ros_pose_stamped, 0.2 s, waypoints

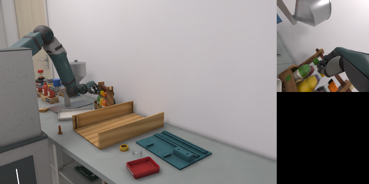R 247 -649 137, 7 -72 -69, 35 -64 69, 0, tips 15 41 124, 24 50 125, 6 50 125. Base. Camera -1056 205 555, 70 -67 -26, -69 -72 0
pose: {position: {x: 0.2473, y: -0.6493, z: 0.1373}, orientation: {x: 0.904, y: 0.175, z: -0.037, w: 0.389}}
gripper: {position: 0.0000}
thumb: {thumb_x: 0.0149, thumb_y: 0.0413, thumb_z: 0.1238}
index: {index_x: 0.0242, index_y: 0.0496, index_z: 0.1249}
middle: {middle_x: 0.0062, middle_y: 0.0501, middle_z: 0.1250}
base: {forward: 0.0000, left: 0.0000, turn_left: 0.000}

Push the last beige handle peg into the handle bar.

pose: {position: {x: 0.2503, y: -0.6434, z: 0.1416}, orientation: {x: 0.903, y: 0.179, z: -0.035, w: 0.389}}
thumb: {thumb_x: 0.0149, thumb_y: 0.0396, thumb_z: 0.1239}
index: {index_x: 0.0242, index_y: 0.0526, index_z: 0.1259}
middle: {middle_x: 0.0067, middle_y: 0.0536, middle_z: 0.1253}
